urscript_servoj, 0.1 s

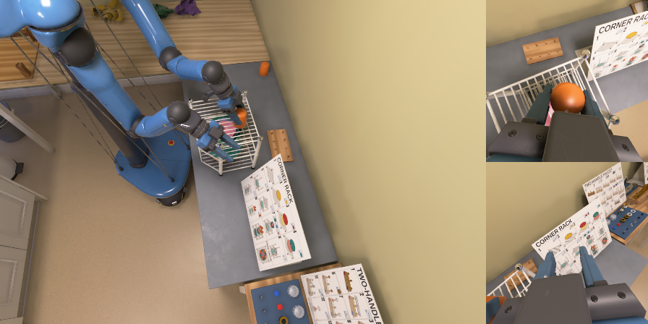R joints 20 9 132 0 -81 0, 564 -393 1208, 81 -30 -50, -34 -94 0, 44. L joints -44 41 84 -14 -98 24, 581 -194 1152, 48 -13 -87, -25 -97 0, 52. Torso joints 783. Base. Camera 570 -815 1997, 4 44 -90, 100 6 7
servoj([0.3523, 0.1603, 2.3068, 0.0025, -1.4199, -0.0022]) # right
rq_move(136) # right
servoj([-0.7691, 0.7122, 1.4589, -0.2480, -1.7029, 0.4209]) # left
rq_move(115) # left
set_torso([0.783])
set_base([0.000, 0.000, 0.0000])

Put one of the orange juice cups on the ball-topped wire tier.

servoj([-0.7684, 0.6896, 1.4477, -0.2465, -1.6684, 0.4288]) # left
rq_move(141) # left
set_base([0.000, 0.000, 0.0003])
